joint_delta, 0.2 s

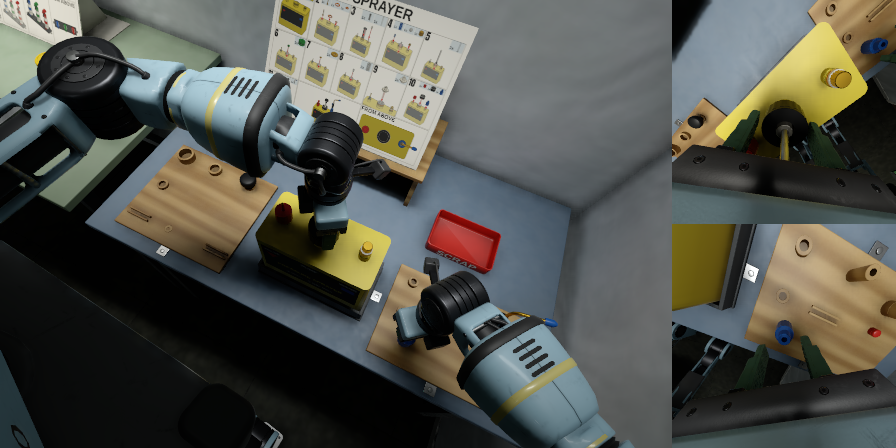R joints 115 62 -109 116 81 -72 14, 433 -305 88, -1 0 -100, 66 -75 -1, 46. L joints 122 1 -94 80 -84 87 -153, 481 -70 215, 0 1 -100, -79 -62 0, 66. Torso joints 406. Base. Camera 222 -203 769, 43 19 -88, 49 -87 6

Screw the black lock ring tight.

L505497493496507499773500 B500500500
